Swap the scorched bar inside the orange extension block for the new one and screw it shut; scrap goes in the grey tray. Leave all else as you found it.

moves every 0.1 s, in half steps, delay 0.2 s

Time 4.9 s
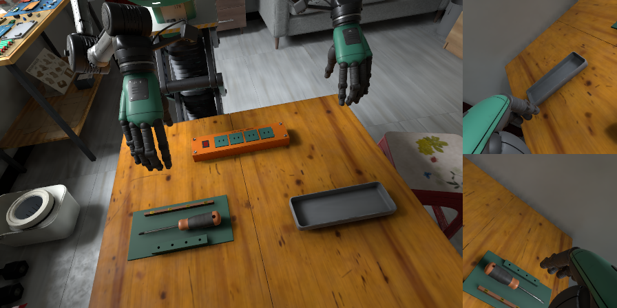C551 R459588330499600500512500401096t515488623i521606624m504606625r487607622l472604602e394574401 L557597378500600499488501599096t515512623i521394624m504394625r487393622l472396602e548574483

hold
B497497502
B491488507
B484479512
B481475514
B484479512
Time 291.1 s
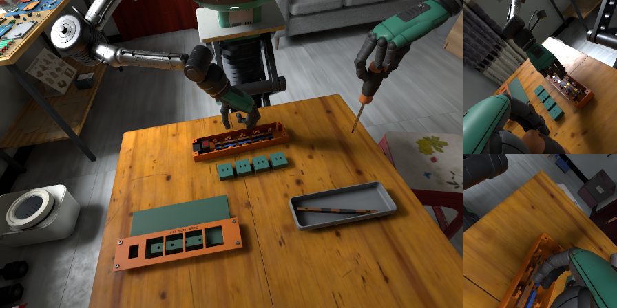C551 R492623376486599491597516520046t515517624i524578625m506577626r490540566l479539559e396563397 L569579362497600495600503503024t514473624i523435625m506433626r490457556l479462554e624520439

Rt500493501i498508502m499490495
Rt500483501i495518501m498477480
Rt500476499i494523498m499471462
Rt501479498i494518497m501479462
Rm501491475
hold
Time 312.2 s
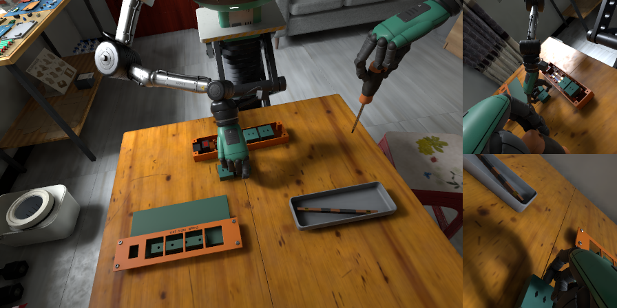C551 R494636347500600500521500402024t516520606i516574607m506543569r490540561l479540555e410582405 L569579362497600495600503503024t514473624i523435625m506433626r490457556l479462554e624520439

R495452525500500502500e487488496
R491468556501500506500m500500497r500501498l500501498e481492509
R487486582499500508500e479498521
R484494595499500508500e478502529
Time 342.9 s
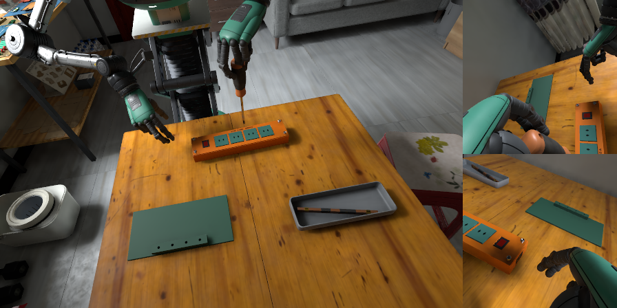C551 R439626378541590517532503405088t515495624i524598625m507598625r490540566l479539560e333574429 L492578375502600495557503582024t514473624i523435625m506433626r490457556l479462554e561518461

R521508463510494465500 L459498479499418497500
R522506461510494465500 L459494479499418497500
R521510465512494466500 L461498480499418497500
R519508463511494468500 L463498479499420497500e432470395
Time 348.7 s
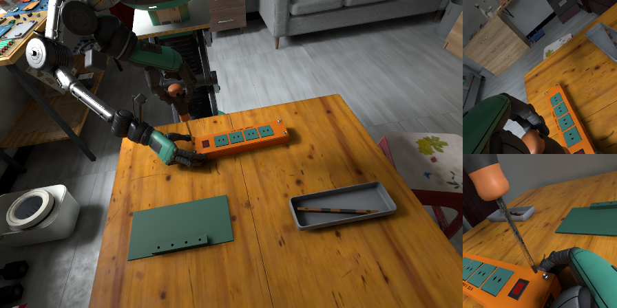C551 R460635367575556537543501410068t515507625i524592625m506590625r491540559l479540553e351581419 L460582358502600506404503472024t514473624i523435625m506433626r490457556l479462554e493512405

L500512494497498501500e504522495
Rr500501499l500501499 L501510492e502524494
hold
hold
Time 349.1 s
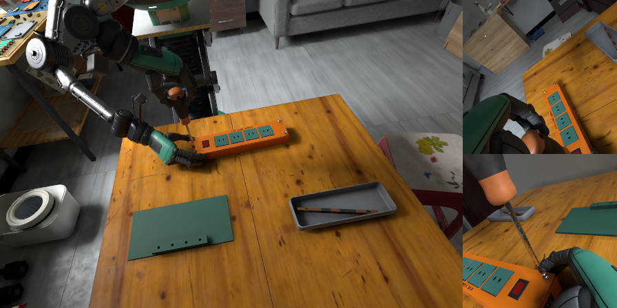C551 R460635367575556537543501410068t515507625i524592625m506590625r490541557l478541552e351581419 L460584357501600505405502470024t514473624i523435625m506433626r490457556l479462554e493516404

Rm500484498r500501499 L500500500
hold
hold
hold
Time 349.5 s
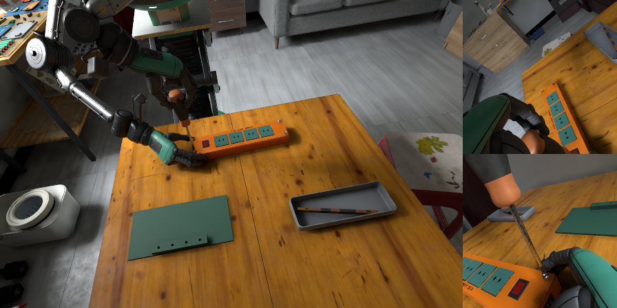C551 R460635367575556537543501410068t515507625i524592625m506590625r490542556l478542551e350581419 L460585357501600505405502470024t514473624i523435625m506433626r490457556l479462554e493517404

L501504503498498499500
L501510503
L501512503500498500500
L500510500
hold
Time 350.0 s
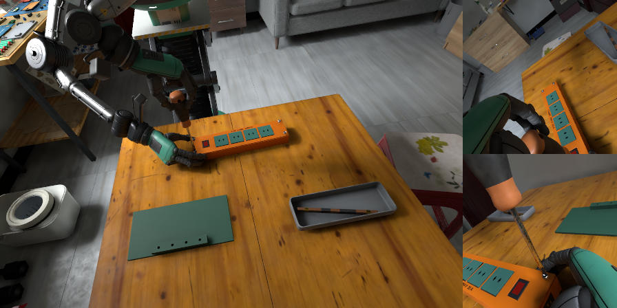C551 R460635367575556537543501410068t515507625i524592625m506590625r490542556l478542551e350581419 L461586357501600504405503469024t514473624i523435625m506433626r490457556l479462554e493518404

hold
L500504500500508500500
L498504499500520500500
L497504501500536500500
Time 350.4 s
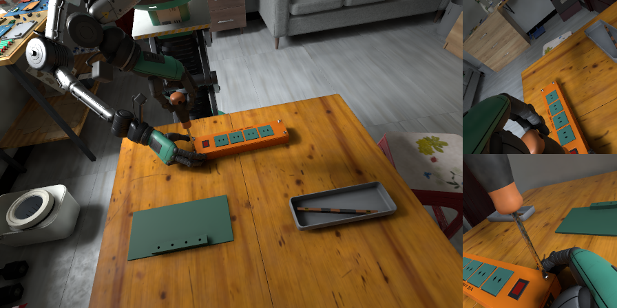C551 R460635367575556537543501410068t515507625i524592625m506590625r490542556l478542551e351581419 L461586357501600504405503469024t514473624i523435625m506433626r490457556l479462554e493518404

L497504501500550500500
L497504501500566500500e529472508
L497504501500580500500
L497504501502594501500e550462516
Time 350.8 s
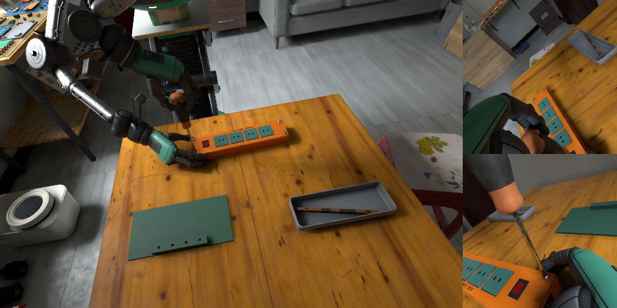C551 R460635367575556537543501410068t515507625i524592625m506590625r490542556l478542551e350581419 L460586357503600503400503496024t514473624i523435625m506433626r490457556l479462554e497514405

L497506501501604503500
L497506503501610503500e583482525
L497504507499612502500
Rt500529496r500501500 L497504507500612500500
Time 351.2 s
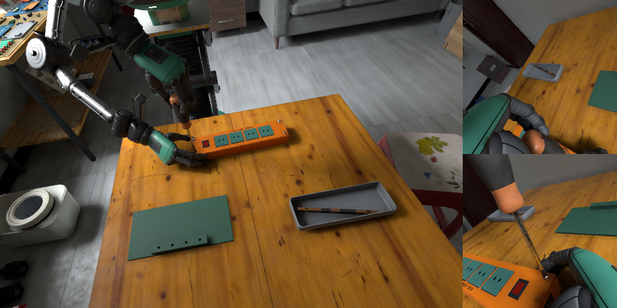C551 R460635367575556537543501410068t515507625i524592625m506590625r490542556l478542551e351581419 L459586356504600501419502559024t514473624i523435625m506433626r490457556l479462554e509507409

L498504506500612500500
L500506506499612502500e590500549
L501504507501612503500
L501504507501604503500e562502544
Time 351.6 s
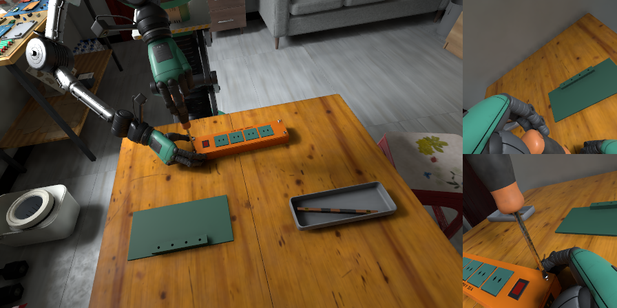C551 R460635367575556537543501410068t515507624i524592625m506590625r490543556l478542551e351581419 L459586357504600498493502600024t514473624i523435625m506433626r490457556l479462554e527507417

L502506505501594503500
L502504505499584502500
L503504503499574502500
L504504501499568502500e523538507
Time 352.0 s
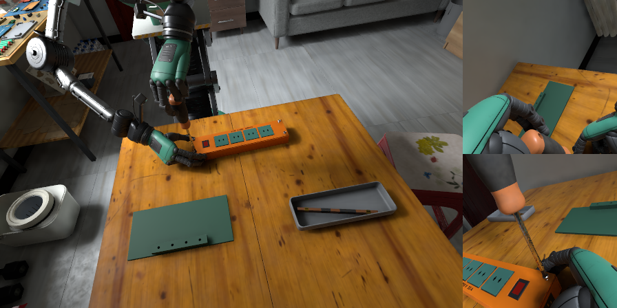C551 R460635367575556537543501410068t515507624i524592625m506590625r490543556l478542551e351581419 L459586359502600497557501582024t514473624i523435625m506433626r490457556l479462554e537506424

L502504501501566503500e527574502
L504504501501572503500e526606500
L506504502501580503500e509610493
L506504502501588503500
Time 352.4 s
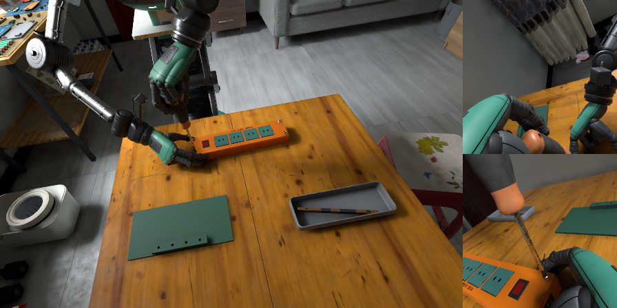C551 R460635367575556537543501410068t515507624i524592625m506590625r490543556l478542551e350581419 L459586359501600496585502553024t514473624i523435625m506433626r490457556l479462554e542519425

L504504501501598503500
L504504500501606503500
L504504500501612503500
L504504500501612503500e402512439
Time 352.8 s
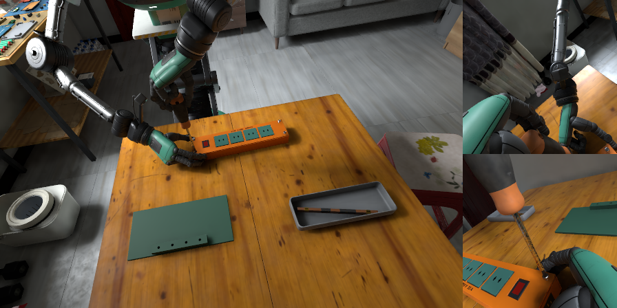C551 R460635367575556537543502410068t515507624i524592625m506590625r490543556l478542551e351581419 L460586359497600497598502483024t514473624i523435625m506433626r490457556l479462554e535532418

L503504497500612500500e391494443
L503502497500608500500
L501502498500598500500e396492463
L501502498501580498500
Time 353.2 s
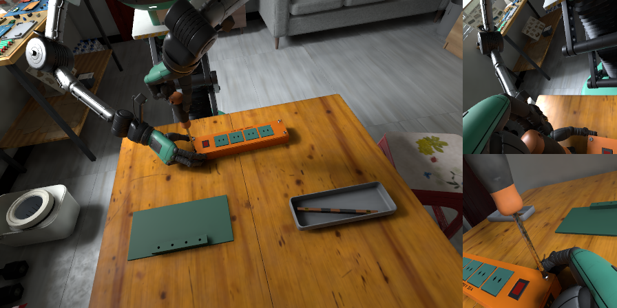C551 R460635367575556537543501410068t515507624i524592625m506590625r490543556l478542551e350581419 L461586359495600499566502425024t514473624i523435625m506433626r490457556l479462554e515533408

L501502496501560498500
L501500498501540498500
L500492500
L500486500500500500500
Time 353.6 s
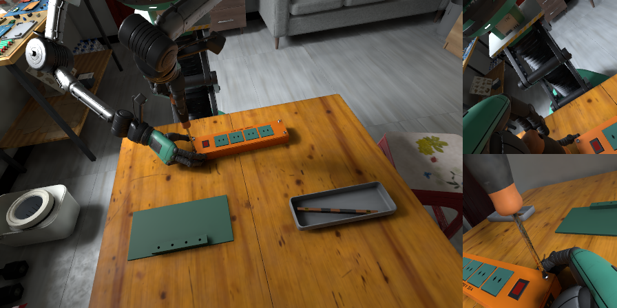C551 R460635367575556537543501410068t515507624i524592625m506590625r490543556l478542551e350581419 L461586358496600502520503402024t514473624i523435625m506433626r490457556l479462554e502532404

L500486500500484500500
L499494502500468500500e530494506
L499498504501444498500
L501498503501420498500
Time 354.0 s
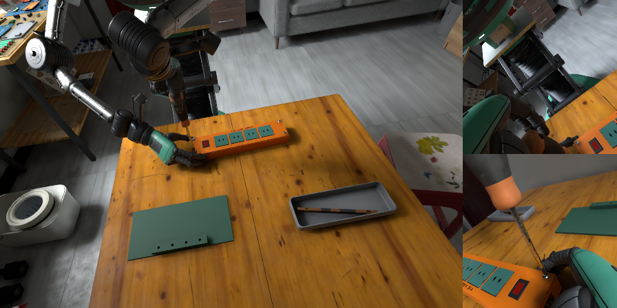C551 R460635367575556537543501410068t515507624i524592625m506590625r490543556l478542551e350581419 L461585358496600502523503403024t514473624i523435625m506433626r490457556l479462554e504531404

L499500504500400500500
L499500504499388502500
L496498505499384502500e616500560
L497498503500382500500
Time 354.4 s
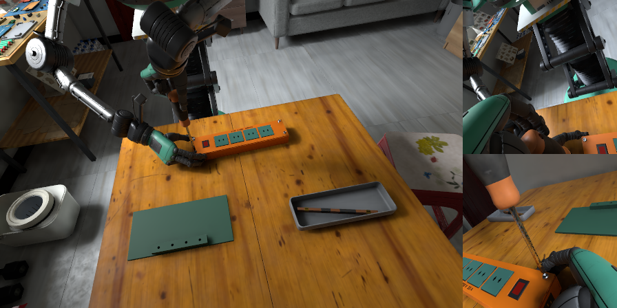C551 R460635367575556537543502410068t515507624i524591625m506590625r490543556l478542551e350581419 L460585359497600499573502431024t514473624i523435625m506433626r490457556l479462554e523533411

L496498500500382500500
L496498500499386502500e566464555
L494496500497400501500
L496498500497412501500
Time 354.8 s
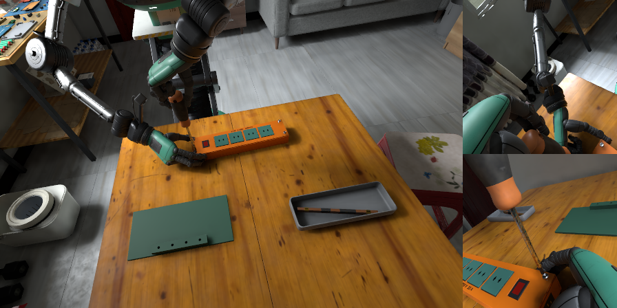C551 R460635367575556537543502410068t515507624i524591625m506590625r490543556l478542551e350581419 L460585359499600497599501516024t514473624i523435625m506433626r490457556l479462554e540529422

L496498499498420499500
L496498499498422499500
L496498499500422500500
L496500499500416500500
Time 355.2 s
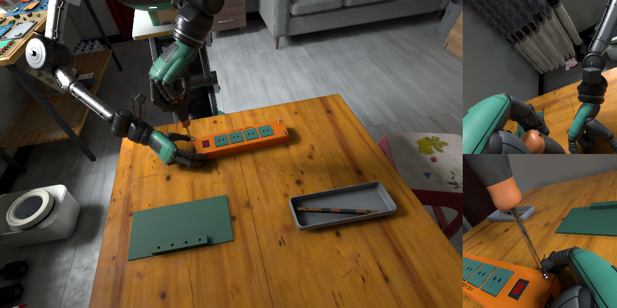C551 R460635367575556537543502410068t515507624i524592625m506590625r490543556l478542551e350581419 L459585359501600496578501563024t514473624i523435625m506433626r490457556l479462554e543520426

L498498495498406499500
L499498493497396497500
L499498493499388497500
L500498496499384497500e416506440
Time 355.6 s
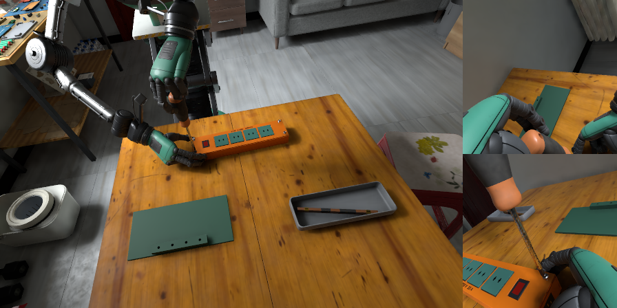C551 R460635367575556537543502410068t515507624i524592625m506590625r490543556l478542551e350581419 L459585358502600497518502598024t514473624i523435625m506433626r490457556l479462554e537518421

L500498496499382497500e405504442
L501500496500382496500
L503500497501382496500e399508457
L504500500503382497500e404506466
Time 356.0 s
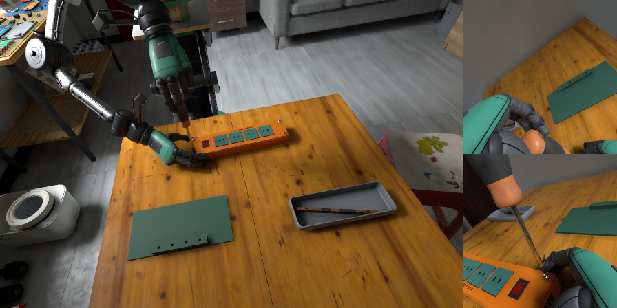C551 R460635367575556537543501410068t515507624i524592625m506590625r490543556l478542551e350581419 L459584357503600499441503580024t514473624i523435625m506433626r490457556l479462554e520520410

L504496500501386496500e406492475
L504500501503394497500e414480485
L502496501501408498500e425470493
L501498503501424498500e445486497
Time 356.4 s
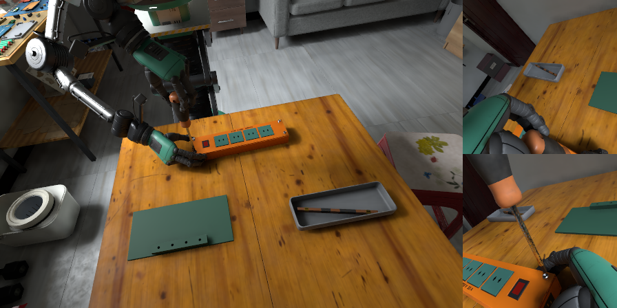C551 R460635367575556537543502410068t515507624i524591625m506590625r490543556l478542551e350581419 L460585356503600503401502514024t514473624i523435625m506433626r490457556l479462554e502519405

L501496503500444500500e462492498
L502498501502462501500
L502496501500480500500
hold
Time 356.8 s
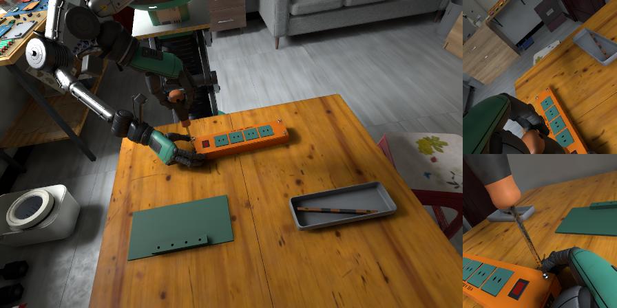C551 R460635367575556537543502410068t515507624i524592625m506590625r490543556l478542551e350581419 L460585357502600504404502472024t514473624i523435625m506433626r490457556l479462554e493517404

hold
L500500500
hold
L500502500
L500504500502502501500
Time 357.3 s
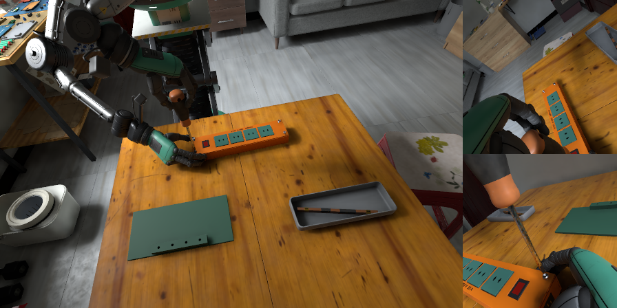C551 R460635367575556537543502410068t515507624i524592625m506590625r490543556l478542551e350581419 L461585357502600504405503469024t514473624i523435625m506433626r490457556l479462554e493517404

L500506500
L500508500
L499508502
L499508502
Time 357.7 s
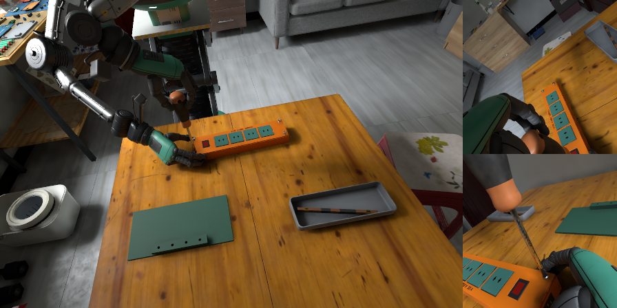C551 R460635367575556537543502410068t515507624i524592625m506590625r490543556l478542551e350581419 L461586357501600505405503470024t514473624i523435625m506433626r490457556l479462554e493518404

hold
L500504500
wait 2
L499504502500508500500
L499504502500520500500
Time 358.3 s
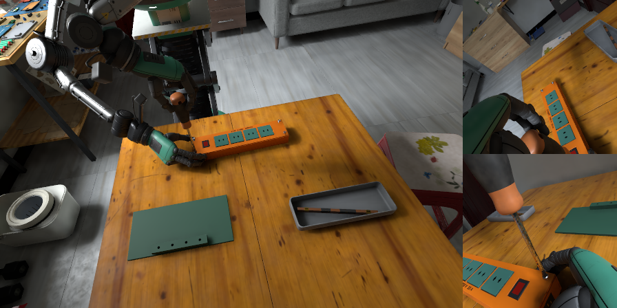C551 R460635367575556537543502410068t515507624i524592625m506590625r490543556l478542551e350581419 L460587357501600504405503470024t514473624i523435625m506433626r490457556l479462554e493518404

L498504499500536500500
L498504499500550500500
L498504499500566500500e527472507
L497504501500580500500
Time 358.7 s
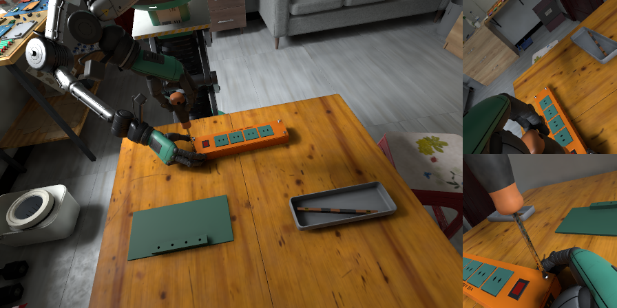C551 R460635367575556537543502410068t515507624i524592625m506590625r490543556l478542551e350581419 L460587357503600504400503497024t514473624i523435625m506433626r490457556l479462554e495516404

L497504501500594500500e550460516
L497506503501604503500
L498506506501610503500e583482525
L498506506502612501500
